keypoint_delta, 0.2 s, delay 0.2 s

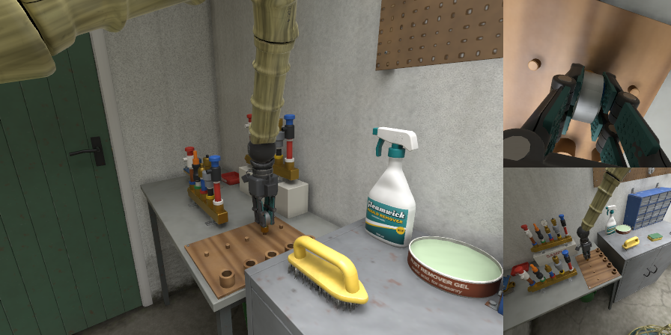R 26 391 754, 1 100 0, 86 0 52, 19. Camera 449, -1 28 96, 100 4 0

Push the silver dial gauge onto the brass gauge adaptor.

R468433542516499510484500491
